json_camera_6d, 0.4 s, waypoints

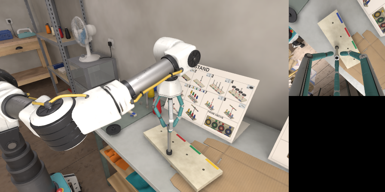R 95 115 704, 7 87 49, 86 20 -47, 27, tips 0 -20 200, 17 10 199, -17 10 199. Base. Camera 630, -6 -86 -50
{"arm": {"position": [0.095, 0.115, 0.704], "rotation": [0.508, -0.457, 0.730, 0.858, 0.202, -0.472], "gripper": 0.027, "thumb": [0.000, -0.020, 0.200], "index": [0.017, 0.010, 0.199], "middle": [-0.017, 0.010, 0.199]}, "base": [0.000, 0.000, 0.000]}

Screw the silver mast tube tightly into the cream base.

{"arm": {"position": [0.094, 0.115, 0.704], "rotation": [-0.292, -0.459, 0.839, 0.954, -0.197, 0.224], "gripper": 0.026, "thumb": [0.000, -0.020, 0.200], "index": [0.017, 0.010, 0.199], "middle": [-0.017, 0.010, 0.199]}, "base": [0.000, 0.000, 0.000]}
